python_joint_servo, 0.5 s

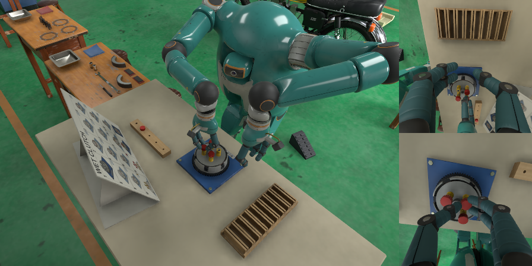R joints 99 3 -61 64 75 -99 154, 441 161 110, 0 -1 -100, 23 -97 0, 11, tips 0 -15 145, 12 12 147, -12 13 147. L joints 137 89 -123 110 -68 76 36, 428 348 204, -1 1 -100, 100 -1 -1, 27, tips 0 23 145, 12 -22 146, -12 -22 146. Torso joints 460. Base. Camera 882 630 848, -46 -52 -72, -76 65 1
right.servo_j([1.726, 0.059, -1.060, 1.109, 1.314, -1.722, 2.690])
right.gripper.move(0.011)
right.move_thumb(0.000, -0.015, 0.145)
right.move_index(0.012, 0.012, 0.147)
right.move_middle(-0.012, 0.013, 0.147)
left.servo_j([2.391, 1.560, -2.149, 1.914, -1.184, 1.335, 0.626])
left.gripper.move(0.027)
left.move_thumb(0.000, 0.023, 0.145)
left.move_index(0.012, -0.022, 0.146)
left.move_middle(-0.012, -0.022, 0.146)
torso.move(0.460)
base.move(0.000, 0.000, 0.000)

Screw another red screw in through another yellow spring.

right.servo_j([1.753, 0.074, -1.084, 1.116, 1.356, -1.709, 2.269])
right.gripper.move(0.021)
right.move_thumb(0.000, -0.020, 0.145)
right.move_index(0.012, 0.020, 0.146)
right.move_middle(-0.012, 0.020, 0.146)
left.servo_j([2.389, 1.558, -2.150, 1.914, -1.184, 1.333, 0.626])
left.gripper.move(0.028)
left.move_thumb(0.000, 0.024, 0.145)
left.move_middle(-0.012, -0.021, 0.146)
